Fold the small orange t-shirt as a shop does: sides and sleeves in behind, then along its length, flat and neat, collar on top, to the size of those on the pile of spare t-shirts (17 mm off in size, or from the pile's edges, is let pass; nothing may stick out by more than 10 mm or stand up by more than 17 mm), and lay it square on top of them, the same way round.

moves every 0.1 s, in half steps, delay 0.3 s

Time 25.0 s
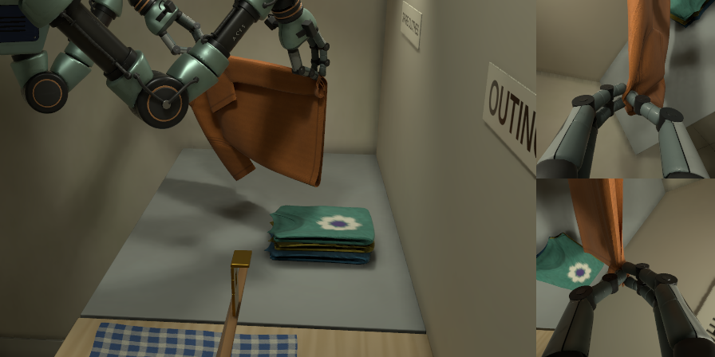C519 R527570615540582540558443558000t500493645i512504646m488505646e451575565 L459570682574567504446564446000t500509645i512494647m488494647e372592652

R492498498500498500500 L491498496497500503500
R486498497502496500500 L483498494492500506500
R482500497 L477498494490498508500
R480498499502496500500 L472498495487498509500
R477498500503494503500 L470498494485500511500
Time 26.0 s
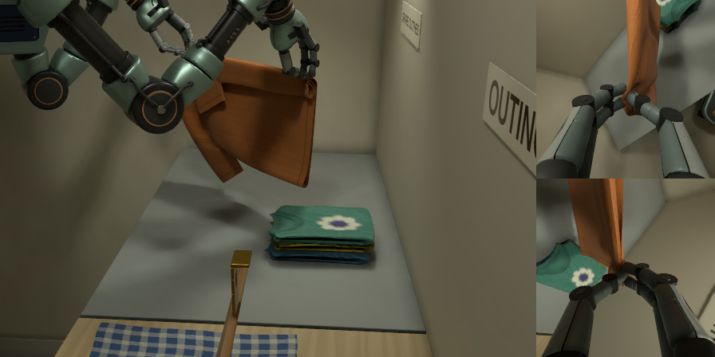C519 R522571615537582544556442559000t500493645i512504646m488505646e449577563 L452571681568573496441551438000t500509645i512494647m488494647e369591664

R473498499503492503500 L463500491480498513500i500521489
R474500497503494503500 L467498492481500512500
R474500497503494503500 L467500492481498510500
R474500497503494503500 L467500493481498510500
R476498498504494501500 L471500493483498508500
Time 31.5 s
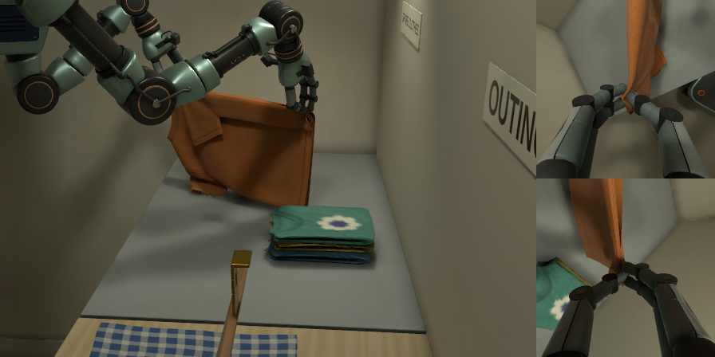C519 R524595638526585546551447568000t500493645i512503646m488505646e444576575 L447595694545588514445539426000t500509645i512494647m488494647e365593659

R518520525501502494500 L518520527503498503500
R516520525501502494500 L518520525503498503500
R516520525501502494500 L518518525503498503500
R517518523504504493500 L516518525503498505500
R517518523504504491500 L516518525
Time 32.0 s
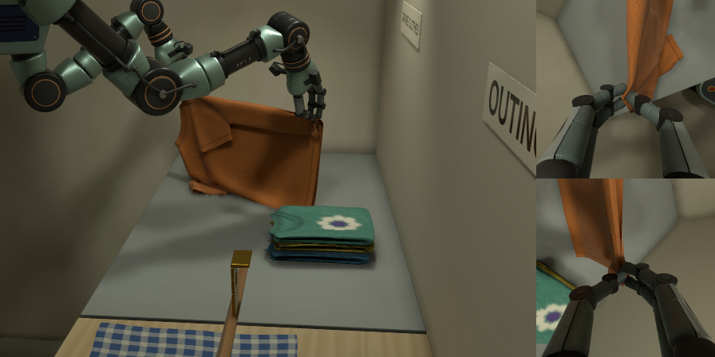C519 R529601645529584545550446568000t500493645i512503646m488505646e446572579 L452601702541589519446540426000t500509645i512494647m488494647e368592660

R515520522504504491500 L517518523501498502500
R515518522507502489500 L517518523501498502500
R515516520507502489500 L515516522501498502500
R515516520507504489500 L515516522501498502500
R513516520507504489500 L515516520
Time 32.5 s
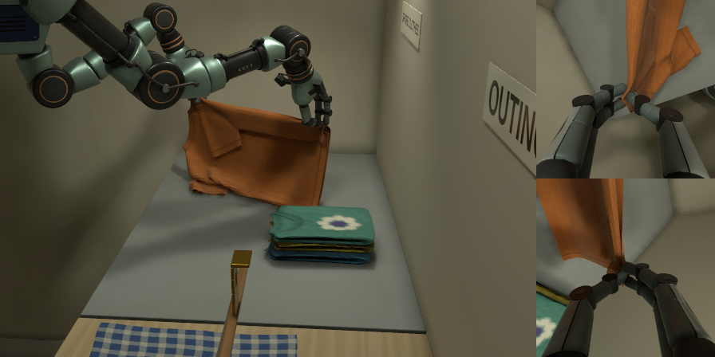C519 R534607652536581547548441565000t500493645i512503646m488505646e446570582 L458606709537590521446540426000t500509645i512494647m488494647e372590664

R513518520507504489500 L513516520501500502500
R512516518507504489500 L512514519501500502500
R512514518507504489500 L513512520
R513512516507504489500 L512512518
R511512515506502491500 L511510515500498502500
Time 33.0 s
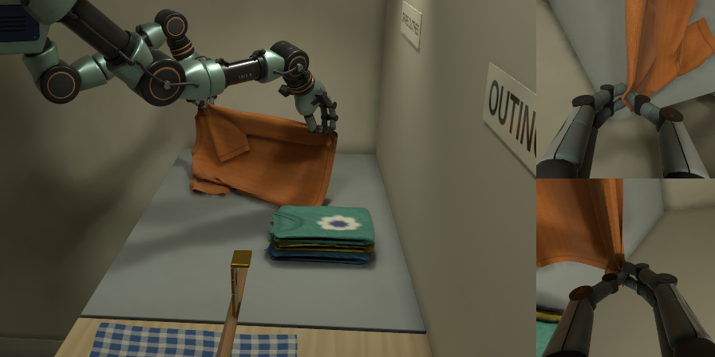C519 R539612658544574550544433560000t500493645i512504646m488505646e447568583 L462611715535591522445539426000t500509645i512494647m488494647e375588668

R509512513506502491500 L511510515
R509510513506504491500 L511510515
R507510512504504491500 L509510513
R506506510504502493500 L506508510500500500500
R503502505 L502502507
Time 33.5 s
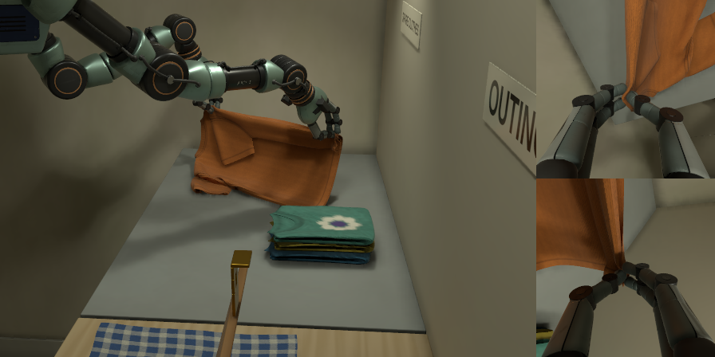C519 R542615663551568553541427555000t500493645i512504646m488505646e448566585 L465615719533592522446538425000t500509645i512494647m488494647e378586671

L500498502
L499496498500500500500
hold
hold
hold
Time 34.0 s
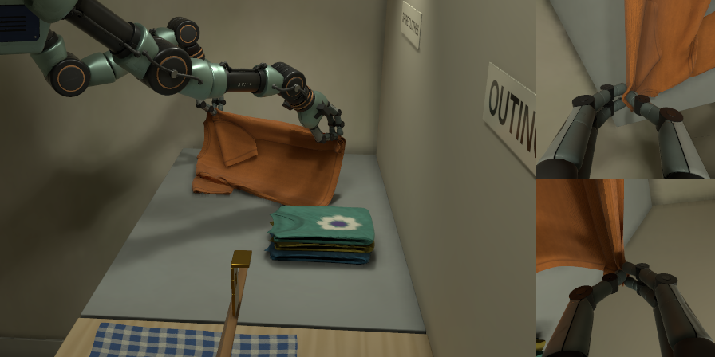C519 R544617665555564554538424552000t500493645i512504646m488505646e450564586 L467617722533592522446538425000t500509645i512494647m488494647e379585673

hold
hold
R498496493 L499498496 B500501500
R497496489 L498498491 B501503500
R498498483 L498498485 B503506500
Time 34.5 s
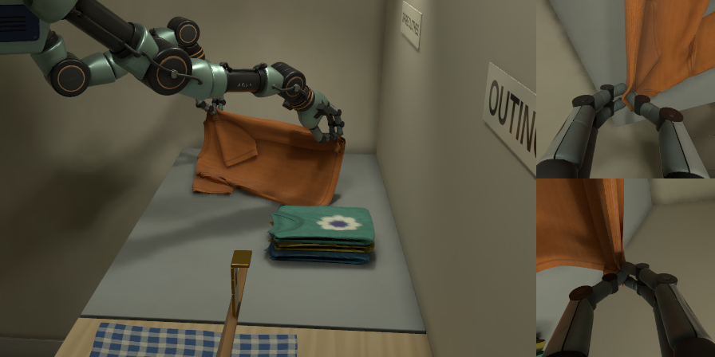C519 R544617665555564554538424552000t500493645i512504646m488505646e449564586 L467617722533592522446537425000t500509645i512494647m488494647e379585673

R497498479 L497498481 B505508500
R498498475 L498498477 B506511500
R499498473 L499500473 B506512500
R499498471 L499498471 B506513500
R497496470 L497498470 B506513500
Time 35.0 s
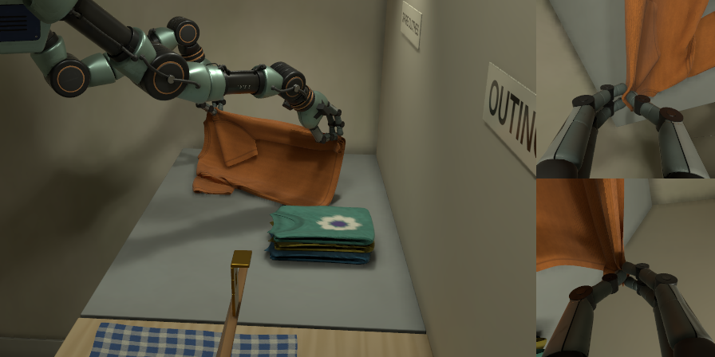C519 R544617665555564554538424552000t500493645i512504646m488505646e448566587 L467617721533592522446538425000t500509645i512494647m488494647e380586673

R498496468 L497496470 B506513500
R499498473 L498496475 B505511500
R499498479 L499498481 B504508500
R499498487 L499498487 B503505500
R498496491 L498496491
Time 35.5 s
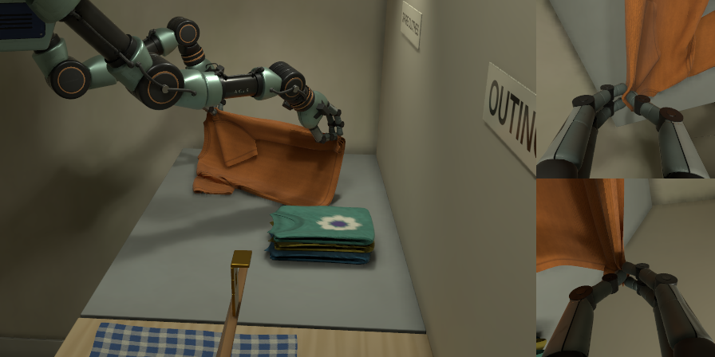C519 R544617665555564554538424552000t500493645i512504646m488505646e445572589 L467617721533592522446537425000t500509645i512494647m488494647e380587674

R500496494
hold
L499498498
hold
hold
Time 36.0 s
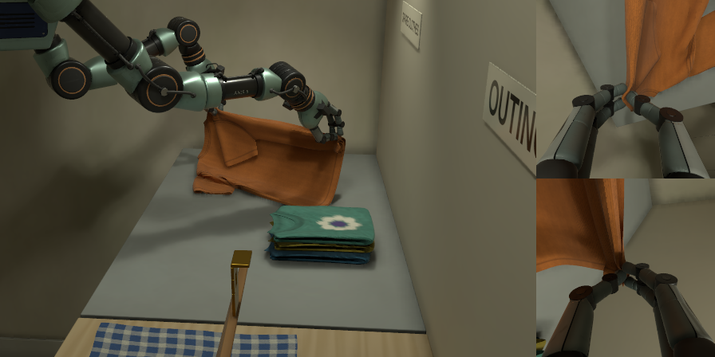C519 R544617665554564554538424552000t500493645i512504646m488505646e445573591 L467617722533592522445537425000t500509645i512494647m488494647e380588674

hold
hold
hold
R500496500500500498500 L500498502
R501498504501502496500 L503498505
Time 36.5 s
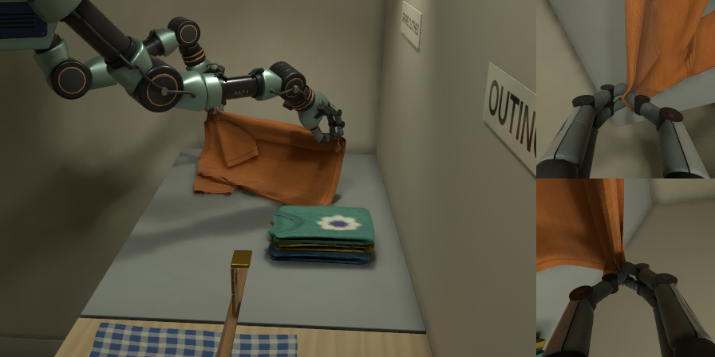C519 R544617665555564554538424552000t500493645i512504646m488505646e445573590 L467617721533592522445537425000t500509645i512494647m488494647e380588674

R502496507503502497500 L506496508500500502500
R504496509503502497500 L506496510
R506496510503504495500 L505496512
R506498510503504495500 L507496512500500502500
R506496510503504495500 L507496512
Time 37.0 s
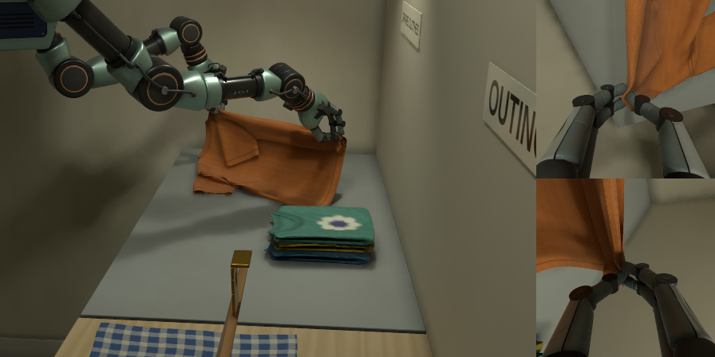C519 R545617666556563554537423551000t500493645i512504646m488505646e445573591 L468617722532592522445537425000t500509645i512494647m488494647e381587675

R506496510503502495500 L507496512
R506496510503504495500 L507496512500500502500
R506496510503504495500 L509496513
R506496510504504493500 L509496513
R506496510 L507496512501500502500
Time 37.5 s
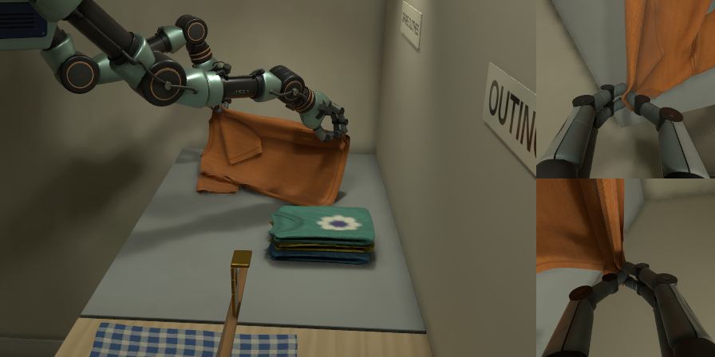C519 R547617669560559554535420548000t500493645i512504646m488505646e446571593 L471617726531593521445536425000t500509645i512494647m488494647e384585679

R504496509503502495500 L506496510
R504494507503504495500 L506494508
R503496505 L504496507
R503494505503502497500 L504496507500500502500
hold
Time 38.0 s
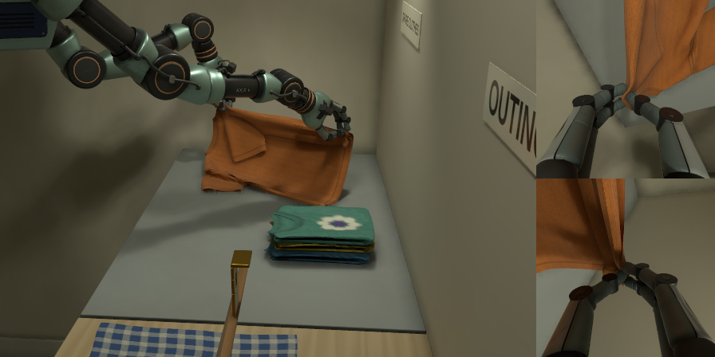C519 R549617672565554554533417544000t500493645i512504646m488505646e448568595 L473616730529593521444535425000t500509645i512494647m488494647e387582682

hold
hold
hold
hold
hold
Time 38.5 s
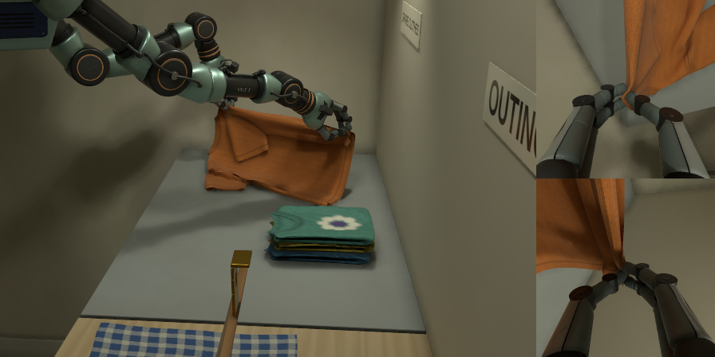C519 R550616674566552554532415542000t500493645i512504646m488505646e449566596 L475616731528594521444534424000t500509645i512494647m488494647e389581683

hold
hold
hold
R496498493497498503500 L495498495
R492500490494498507500 L492500490
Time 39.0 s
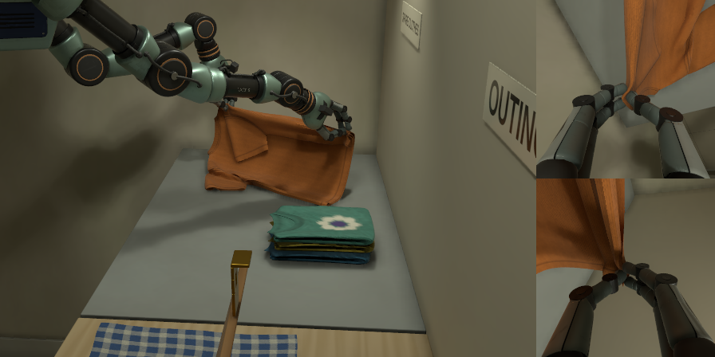C519 R550616674566552554532415543000t500493645i512504646m488505646e448566596 L474616731528594521444534424000t500509645i512494647m488494647e389581683

R491500485492496508500 L489504487
R489502485491494510500 L489504485
R490502483491494510500 L487504484
R487504484493496511500 L488504482
R488506482491496512500 L488506482
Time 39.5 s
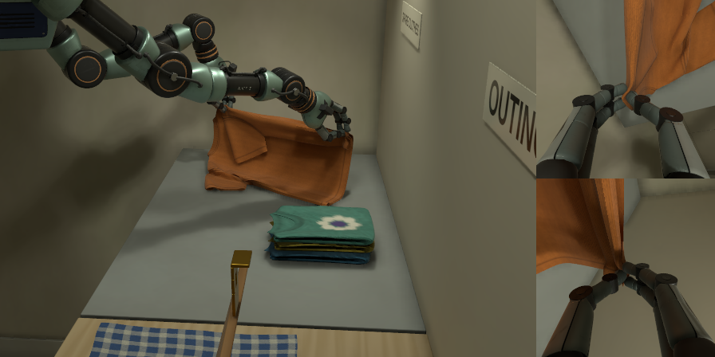C519 R549617672562558553535419547000t500493645i512504646m488505646e448567596 L473617729528594521444534424000t500509645i512494647m488494647e388582682

R488504482491496512500 L486508482
R488504482491496510500 L486508484
R484508481493496511500 L486508482
R485508480493496511500 L484510481
R485510480491496510500 L485512480
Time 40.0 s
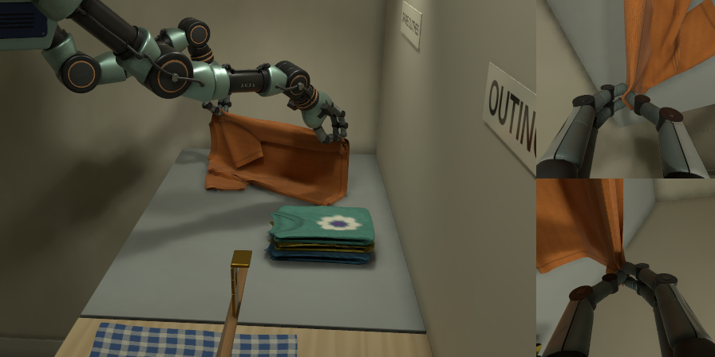C519 R547619668554567551541426554000t500493645i512504646m488505646e449567594 L471619725528594521444534424000t500509645i512494647m488494647e385584678

R485512480491496510500 L485514480
R487512480493496511500 L485514480498500500500
R487514480493498511500 L484516481
R485516480491498510500 L484516481498502500500
R485516480492498508500 L483518479498502500500
